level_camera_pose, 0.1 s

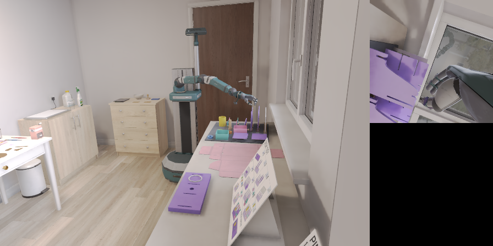R 546 468 2109, 12 39 -91, 99 -13 7, 19, tips 15 30 124, 21 64 125, 4 64 126. Base. Camera 669, -1 28 96, 100 5 0
R636617777512539409599487507019t500500500i500500500m500500500 B500500500

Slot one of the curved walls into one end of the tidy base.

R637617777512538408599487508018t499500500i500499500
